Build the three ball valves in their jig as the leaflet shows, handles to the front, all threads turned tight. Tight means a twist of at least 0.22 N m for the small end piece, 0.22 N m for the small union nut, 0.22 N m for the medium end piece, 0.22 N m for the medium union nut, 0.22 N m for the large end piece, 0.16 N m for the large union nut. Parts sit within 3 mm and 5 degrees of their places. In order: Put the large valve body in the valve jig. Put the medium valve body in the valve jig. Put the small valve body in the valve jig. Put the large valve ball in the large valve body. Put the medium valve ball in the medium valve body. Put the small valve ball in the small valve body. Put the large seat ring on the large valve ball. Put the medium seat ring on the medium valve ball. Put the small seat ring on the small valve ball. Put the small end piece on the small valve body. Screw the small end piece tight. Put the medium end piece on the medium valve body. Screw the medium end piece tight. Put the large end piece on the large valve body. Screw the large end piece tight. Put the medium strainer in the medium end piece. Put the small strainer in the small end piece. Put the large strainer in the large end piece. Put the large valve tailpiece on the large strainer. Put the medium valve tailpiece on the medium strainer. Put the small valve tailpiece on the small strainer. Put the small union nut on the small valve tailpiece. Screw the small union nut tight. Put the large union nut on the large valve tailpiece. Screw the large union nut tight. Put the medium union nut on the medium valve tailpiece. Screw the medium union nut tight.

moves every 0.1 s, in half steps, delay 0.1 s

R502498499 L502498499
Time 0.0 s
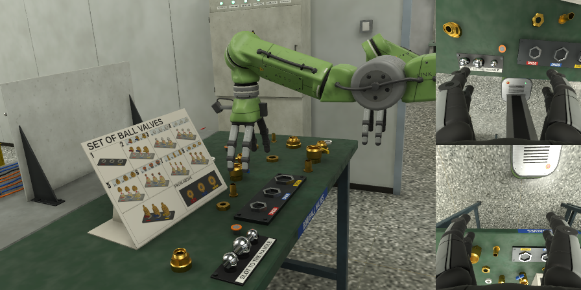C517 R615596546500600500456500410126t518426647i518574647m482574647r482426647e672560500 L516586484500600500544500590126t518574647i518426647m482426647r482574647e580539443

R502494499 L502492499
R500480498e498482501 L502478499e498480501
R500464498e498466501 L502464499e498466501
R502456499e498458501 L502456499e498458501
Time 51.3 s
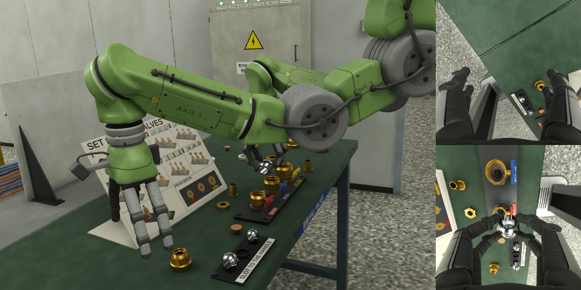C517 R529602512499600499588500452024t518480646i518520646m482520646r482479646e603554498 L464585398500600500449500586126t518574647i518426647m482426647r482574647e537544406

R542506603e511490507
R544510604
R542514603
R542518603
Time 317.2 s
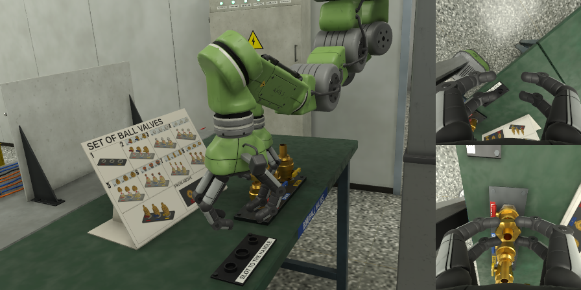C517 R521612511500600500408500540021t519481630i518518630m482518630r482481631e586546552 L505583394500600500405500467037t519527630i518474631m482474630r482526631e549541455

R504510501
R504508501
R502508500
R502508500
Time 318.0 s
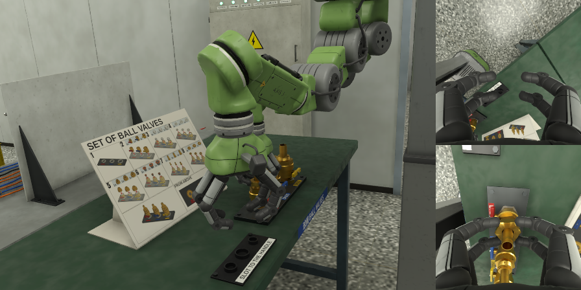C517 R521616511500600500408500540021t519481630i518518630m482518630r482481630e586547552 L505583394500600500405500467037t519527630i518474631m482474630r482526631e549541455

hold
R504504501500532500500t500506497i500488494m500489495r500513493
R504504501500568500500t500509496i500484492m500485493r500517491
R504504501500596500500i500484491m500484492r500518490
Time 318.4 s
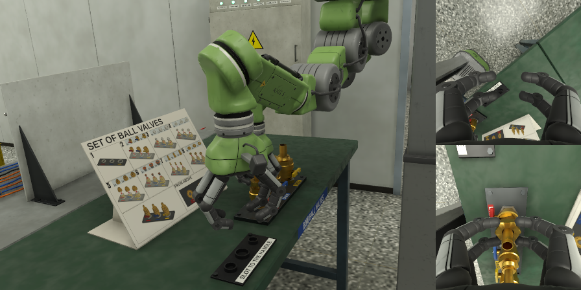C517 R521616511500600500415500553021t519481630i518518630m482518630r482481630e586547552 L505583394500600500405500467037t519527630i518474631m482474630r482526631e549541455

R504504501500612500500t500510495
R504504501500620500500i500483491
R504504501500622500500
R504504501502622500500
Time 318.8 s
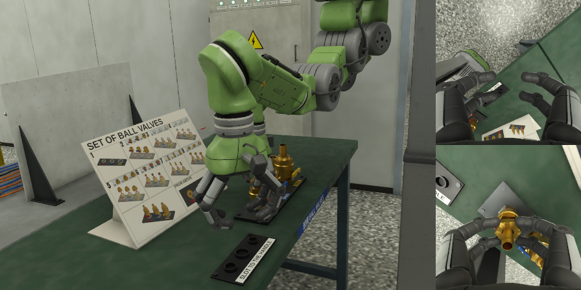C517 R521616511500600499480501598021t519481630i518518630m482518630r482481630e587550552 L505583394500600500405500467037t519527630i518474631m482474630r482526631e549541455

R504504501500622500500
R502504500500622500500
R502504500500622500500
R502504499500622498500
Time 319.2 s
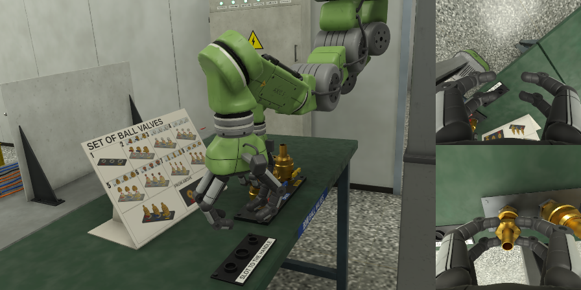C517 R522616511499600500563501578021t519481630i518518630m482518630r482481630e587552552 L506583394500600500405500467037t519527630i518474631m482474630r482526631e549541455

R502504499500622500500
R502504500500622500500
R502502500500622500500
R502502500500622500500
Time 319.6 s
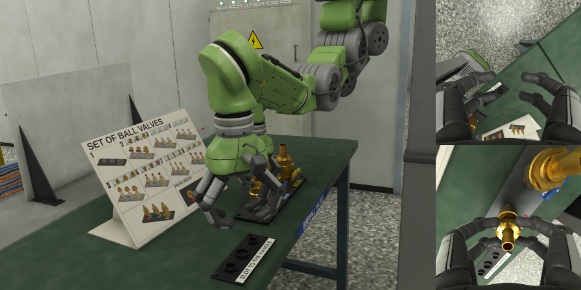C517 R522617510500600500600500501021t519481630i518518630m482518630r482481630e587554552 L505583394500600500405500467037t519527630i518474631m482474630r482526631e549541455

R502502500500622500500
R502502500500622500500
R502502500500622500500
R502502500500622500500
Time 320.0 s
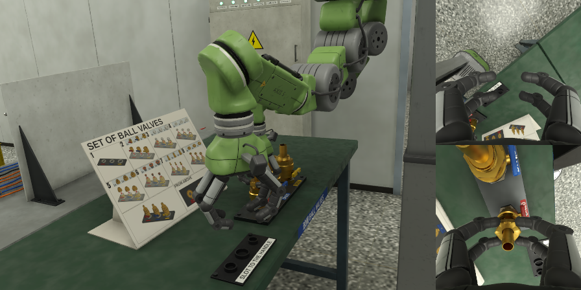C517 R522617510500600500565500424021t519481630i518518630m482518630r482481630e587555552 L505583394500600500405500467037t519527630i518474631m482474630r482526631e549541455

R500502500500622500500
R500502500500622500500
R502500500500622500500
R501500502500622500500
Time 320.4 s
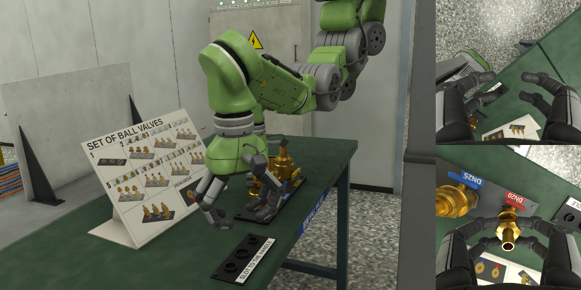C517 R521617510500600500482500402021t519481630i518518630m482518630r482481630e586556552 L506583394500600500405500467037t519527630i518474631m482474630r482526631e549541455

R501500502500622500500
R501500502500620500500
R501500502500614500500
R502500500500586500500
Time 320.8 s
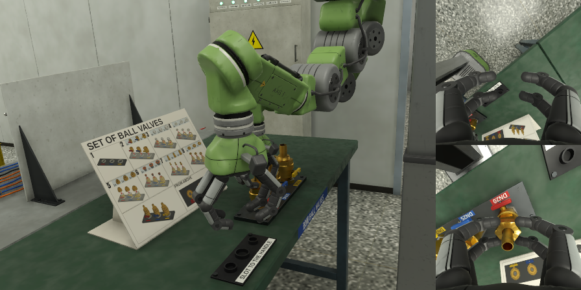C517 R521617510500600500413500451021t519481630i518518630m482518630r482481630e586558552 L505583394500600500405500467037t519527630i518474631m482474630r482526631e549541455

R502500500500552500500
R502500500500524500500
hold
hold
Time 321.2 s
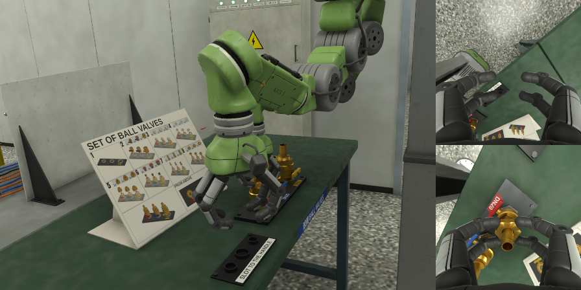C517 R521617511501600500401501483021t519481630i518518630m482518630r482481630e586558552 L505583394500600500405500467037t519527630i518474631m482474630r482526631e549541455

Rt500507496i500487493m500488494r500514492
R502500500500498500500t500502499i500495498m500496498r500505498
R502500500500496500500t500499500i500501500m500501500r500499500
R502502500500490500500t500498500
R504502501500472500500t500497500i500503500m500503500r500498500
R504500501500450500500t500497500i500503500m500503500r500497500
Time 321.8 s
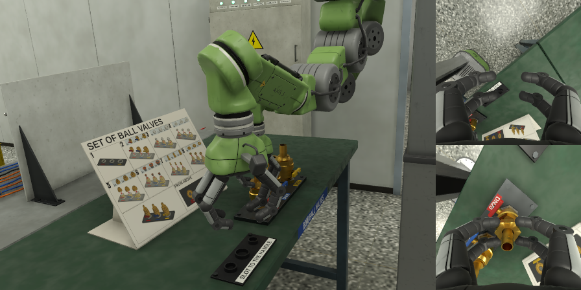C517 R521617510500600500402500480022t519480630i518518630m482518630r482480630e586558552 L505583394500600500405500467037t519527630i518474631m482474630r482526631e549541455

R504498501500420500500t500495500i500506500m500506500r500495500
R504498501500398500500t500497500i500506500r500495500
R502498500498388500500t500498501i500505500
R502500500498388500500i500502500r500499500
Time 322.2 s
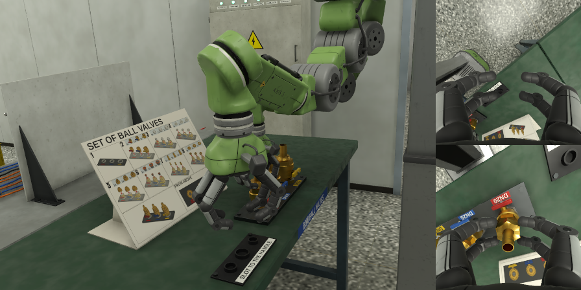C517 R521617510500600500426501432032t519475630i518524630m482523630r482475631e587558552 L505583394500600500405500467037t519527630i518474631m482474630r482526631e549541455

R501500502500386500500m500501501
R501498502500386500500r500501500
R502496500500386500500e500486498
R504498501500388500500
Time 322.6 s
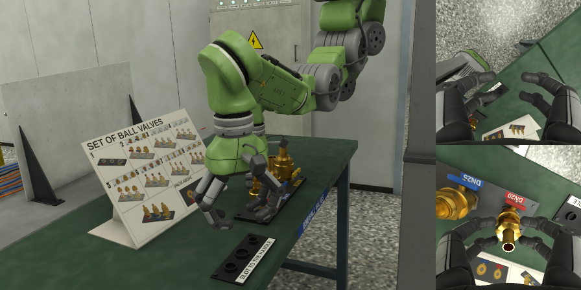C517 R521617511501600500500500400035t519475631i518526630m482525631r482474631e586557552 L505583394500600500405500467037t519527630i518474631m482474630r482526631e549541455

R504500501500388500500
R502500500498386500500
R502500500498386500500
R502498500500386502500
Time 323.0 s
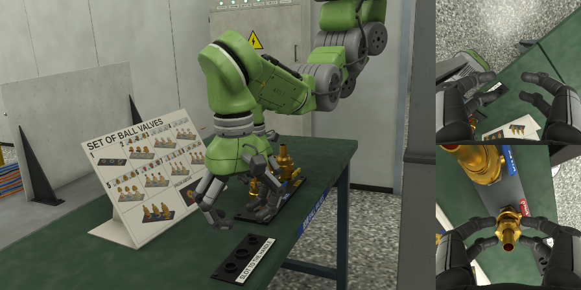C517 R522617510501600500574500433035t519475631i518526630m482525631r482475631e587554552 L505583394500600500405500467037t519527630i518474631m482474630r482526631e549541455

R504498501500386502500
R502498500500386500500
R501498502500388500500
R502498500500388500500
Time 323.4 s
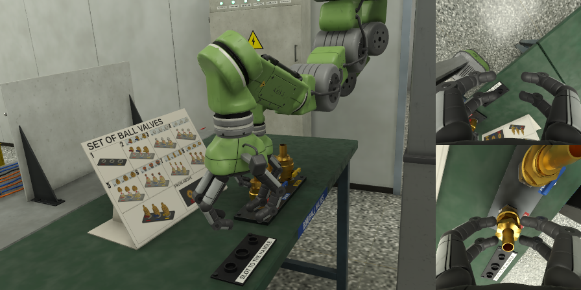C517 R521617510500600500600500510035t519475631i518526630m482525631r482475631e587553552 L505583394500600500405500467037t519527630i518474631m482474630r482526631e549541455

R504500501500386500500
R504500501500386500500
R502500500500386500500
R502498500498386500500
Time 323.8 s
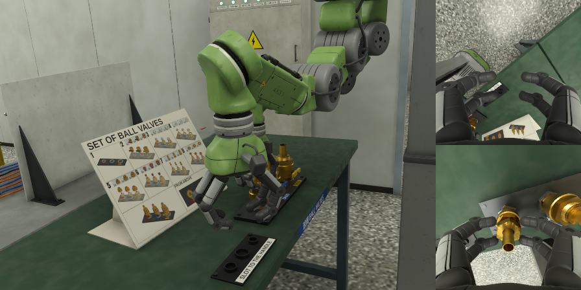C517 R522617510500600500560500580035t519475631i518526630m482525631r482475631e587552552 L505583394500600500405500467037t519527630i518474631m482474630r482526631e549541455

R501498502498386500500
R501498502500386500500
R504498501500388500500
R504500501500394500500
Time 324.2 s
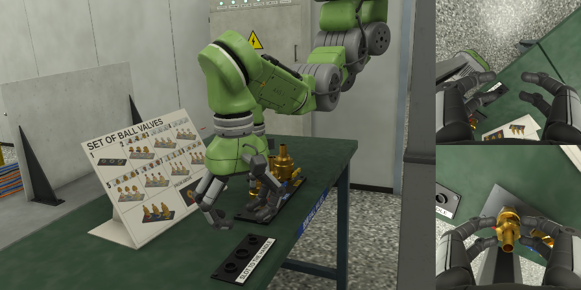C517 R521617511500600500481500598035t519475631i518526630m482525631r482475631e586550552 L505583394500600500405500467037t519527630i518474631m482474630r482526631e549541455

R502498500498432501500
hold
R501498502500496500500
hold
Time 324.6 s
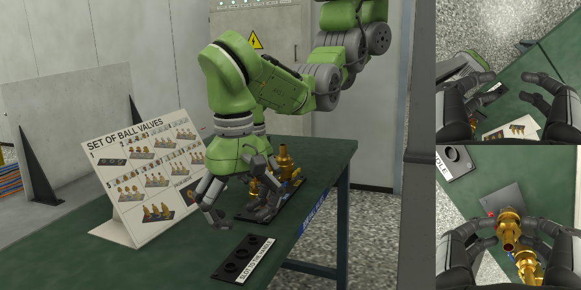C517 R521617510500600499436500577035t519475631i518526630m482525631r482475631e587549552 L505583394500600500405500467037t519527630i518474631m482474630r482526631e549541455

R502500500
Rt500503500i500497500m500497500r500503500
R504498501500502500500t500508500i500492500m500495500r500508500
Rt500510500i500489500m500495500r500505500
Rt499503500i500495500m500495500r500505500
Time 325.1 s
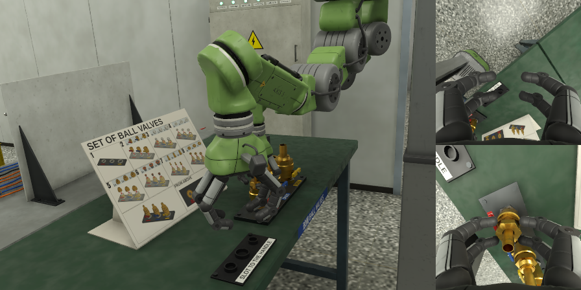C517 R521617510500600500436500577029t519478631i518523630m482523631r482477631e587548552 L505583394500600500405500467037t519527630i518474631m482474630r482526631e549541455

R502498500500502500500t499496500i500495500m500495500r500505500
Ri500499499m500497500r500502500
R502500500500508500500t500501498i500493497m500494497r500506497
R502500500500532500500t500507496i500488494m500490494r500510494
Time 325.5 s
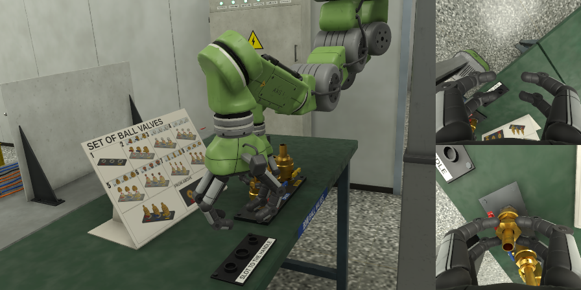C517 R521617510500600500437500578024t518479631i518518631m482519631r482482631e586548552 L505583394500600500405500467037t519527630i518474631m482474630r482526631e549541455

R502500500500562502500t500510495i500484491m500485491r500515491
R502500500500592502500t500507497i500486493m500487493r500513493
R502498500502610500500
R502498500500618500500t500508496i500485492m500486492r500515492
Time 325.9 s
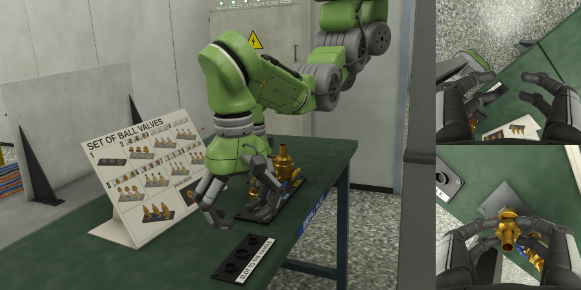C517 R521617511500600500474500597021t518480630i518518630m482518631r482482630e587550552 L505583394500600500405500467037t519527630i518474631m482474630r482526631e549541455

R502500500500620500500t500509495i500483490m500484491r500516491
R502500500500620500500i500482490m500483490r500517490
R502500500502622500500
R502498500502622500500
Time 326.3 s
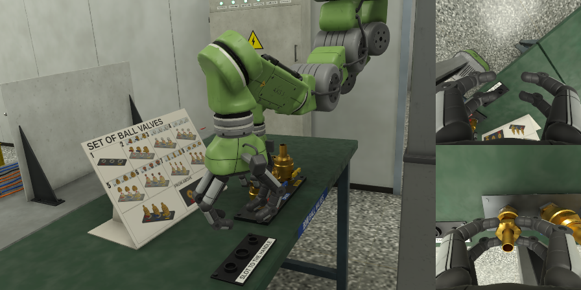C517 R521617511500600500557500582021t518480630i518518630m482518631r482482630e587552552 L505583394500600500405500467037t519527630i518474631m482474630r482526631e549541455

R502498500500620500500
R502500500500620500500
R502500500500620500500
R502498500500620500500
